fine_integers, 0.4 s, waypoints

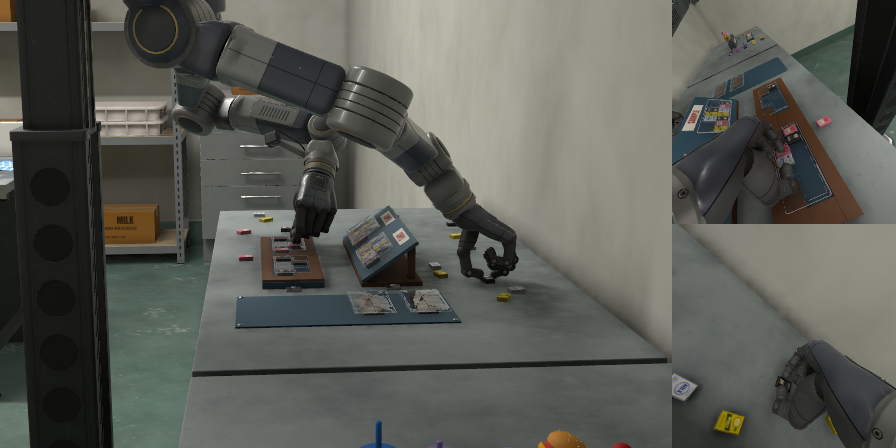R 575 -41 2, 0 0 -100, 100 8 0, 4, tips 17 32 107, 18 59 109, 6 44 74, -10 40 66, -21 39 60. L 265 194 19, -28 0 -96, -2 100 0, 9, tips 18 -29 107, 18 -63 108, 6 -44 65, -10 -41 58, -22 -41 52. Base. Camera 191 -1601 407, 8 98 -19, 100 -8 0
57479,-4054,181,21305,23033,34,409,1725,3239,10690,1844,5911,10862,643,4385,7443,-1001,4029,6612,-2146,3908,5968,26471,19421,1939,239,-28574,21,926,1797,-2935,10653,1812,-6282,10809,632,-4439,6483,-962,-4108,5790,-2184,-4096,5225,0,0,0

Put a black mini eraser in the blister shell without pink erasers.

57424,-4092,673,21303,23031,32,0,1835,3570,10428,1936,5469,10592,646,4393,6917,-998,4030,6107,-2051,4012,5506,26418,19388,2399,242,-28570,18,1044,1796,-2861,10660,1735,-6494,10800,632,-4384,7343,-962,-4008,6390,-2099,-3867,5754,15,-8,5
